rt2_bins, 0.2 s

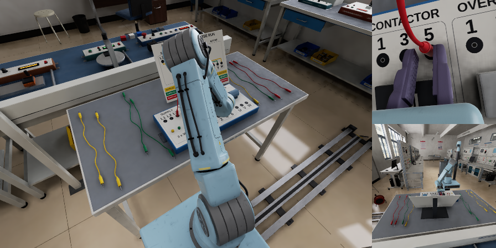R 533 -265 866, 79 0 -61, 0 -100 0, 19. Base. Head -32 49. Camera 6 144 1481, 56 -34 -76, -52 -85 0

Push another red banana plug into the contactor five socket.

0 116 128 145 128 128 129 191 128 128 128 128 128
